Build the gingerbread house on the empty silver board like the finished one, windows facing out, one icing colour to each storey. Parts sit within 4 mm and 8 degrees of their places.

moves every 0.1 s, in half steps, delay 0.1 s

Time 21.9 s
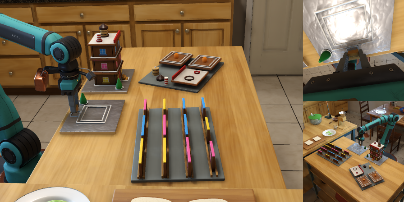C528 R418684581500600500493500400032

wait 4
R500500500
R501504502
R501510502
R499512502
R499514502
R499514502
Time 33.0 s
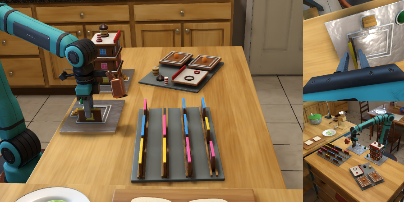C528 R435680565500600500507500600029

R550424485500486500500
R589424471500468500500
R622436461500448500500
R646454452500430500500
R658470450500420500500
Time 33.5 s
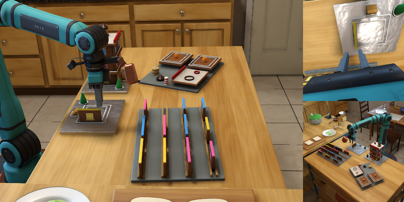C528 R451667560500600500485500599029

R662484447500414500500
R663492446500410500500
R664500448500410500500
R666504448500410500500
R664508448499410498500
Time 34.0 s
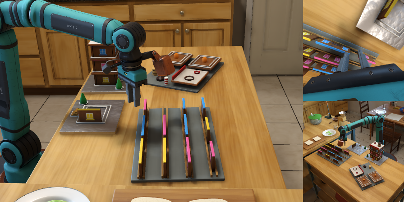C528 R483665550499600500433499574029

R663510446499410498500
R664510448499410498500
R664512448500412500500
R658512450500420500500
R647514453500432500500
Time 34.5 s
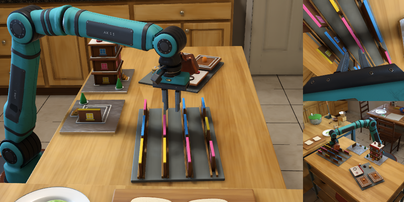C528 R515668540499600500403499525029

R626516460499452498500
R603516467499470498500
R576518475499484498500
R554518484
R531516491
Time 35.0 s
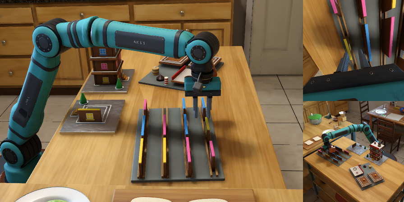C528 R535671534500600500400500502029

R514510498
R504506499500500500500
hold
hold
hold
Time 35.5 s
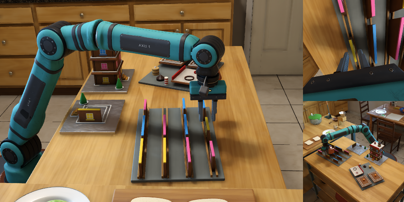C528 R537673534500600500400500502029

R499496502
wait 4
R499496502
hold
hold
R499512502
R498530501
R498546501
R498550501
R499538502
